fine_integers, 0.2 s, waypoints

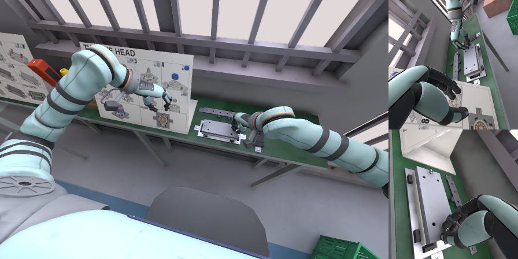R 444 -60 828, 0 0 -100, 77 64 0, 3, tips 13 30 105, 20 45 105, 6 46 105. L 401 214 943, 0 -1 -100, -50 86 -1, 23, tips 13 -22 104, 20 -57 105, 6 -57 105. Base. Head 14 52. Camera 143 19 1323, 47 15 -87, 24 -97 -4
44367,-5989,82842,-13335,-28412,-23,304,1323,3009,10459,2016,4532,10527,572,4613,10485,40149,21407,94308,8186,-30325,127,2255,1256,-2156,10428,2010,-5683,10503,551,-5659,10542,0,0,0,2446,9082

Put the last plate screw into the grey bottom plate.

44384,-5982,82817,-13340,-28413,-33,0,1275,3213,10354,1982,4417,10486,565,4542,10453,40173,21416,94293,8186,-30322,129,2256,1256,-2156,10424,2008,-5688,10501,552,-5736,10547,-3,3,0,2438,9077
